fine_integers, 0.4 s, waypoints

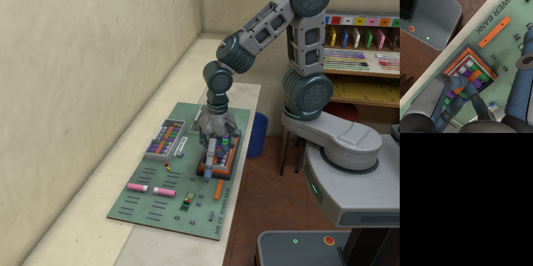R 439 -60 65, 0 0 -100, 97 -24 0, 0, tips 0 -9 157, 126 0 136, 0 8 157, -20 0 125. Base. Camera 458 687 686, 4 -81 -59, -100 -2 -3
43926,-6032,6466,24702,19380,-2,0,0,-874,15706,12621,0,13564,0,847,15662,-2028,0,12491,0,0,0

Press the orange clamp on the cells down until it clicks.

44025,-5872,6110,24686,19383,37,0,0,-851,15678,12612,0,13594,0,734,15638,-2034,0,12519,0,0,-7
